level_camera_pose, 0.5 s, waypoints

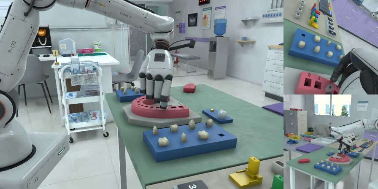R 70 248 683, -1 100 0, -16 0 -99, 14, tips 25 41 154, 25 92 157, 9 61 105, -14 57 93, -30 55 84. Base. Camera 301, -1 28 96, 100 2 0
R517562421499600500484500401014t500500500i500500500m500500500r500500500l500500500 B500500500

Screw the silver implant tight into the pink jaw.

R518562420500600500574500433015
